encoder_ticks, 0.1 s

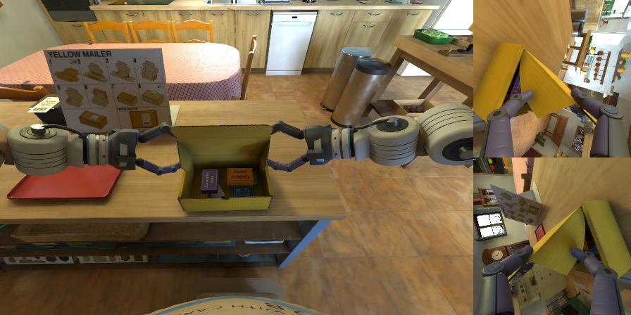R joints 95 55 -100 126 -19 -5 -81, 413 -76 165, 36 81 -46, -34 -34 -88, 62, tips 0 -39 146, 0 39 147. L joints 104 67 -113 130 -15 -1 -84, 407 139 164, 42 -79 -45, 36 -31 88, 61, tips 0 39 146, 0 -39 147. Torso joints 465. Base. Head 0 48. Camera 103 0 482, 67 0 -75, 0 -100 0
3126,2677,906,3484,1826,1986,1123,62,0,-39,146,0,39,147,3233,2812,761,3528,1880,2033,1098,61,0,39,146,0,-39,147,465,0,0,2048,2048,2595

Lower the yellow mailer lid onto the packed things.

2993,2722,876,3477,1983,2046,807,60,0,-39,147,0,37,147,3095,2850,723,3510,2046,2105,782,60,0,39,146,0,-39,147,465,0,0,2048,2048,2594
